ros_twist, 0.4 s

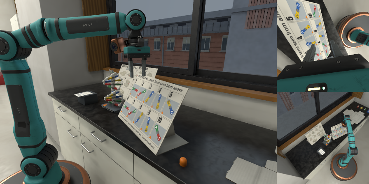R 483 -321 1106, -1 -7 -100, -98 20 0, 50. Base. Camera 55 -887 1231, 58 76 -28, 79 -61 -1

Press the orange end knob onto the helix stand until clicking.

twist: {linear: {x: 0.000, y: -0.281, z: -0.057}, angular: {x: 0.07, y: -0.02, z: 0.24}}
gripper: {position: 0.050}
cmd_vel: {linear: {x: 0.000, y: 0.000}, angular: {z: 0.000}}
